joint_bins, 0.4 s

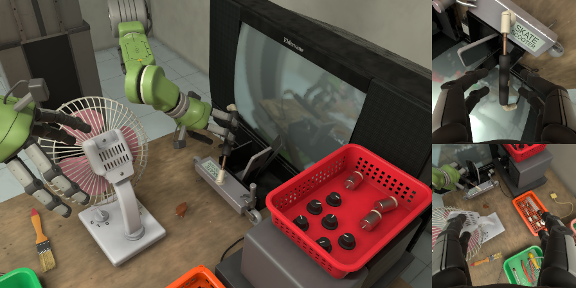R joints 11 13 41 61 89 -134 79, 608 -146 1077, 19 58 -79, 91 -41 -8, 126, tips 18 -74 147, 18 74 147, -18 74 147, -18 -74 147. L joints -20 0 22 71 -3 -121 85, 499 229 897, 15 68 -72, -85 -29 -45, 54, tips 18 35 146, 18 -35 146, -18 -35 146, -18 36 147. Torso joints 824. Camera 1072 -230 1477, -61 47 -64, 60 80 2

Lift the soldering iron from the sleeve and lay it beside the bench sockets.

128 128 128 128 128 128 128 255 128 128 128 128 128 128 128 128 128 128 128 128 129 129 127 126 127 129 127 110 128 128 128 128 128 128 128 128 128 128 128 128 128
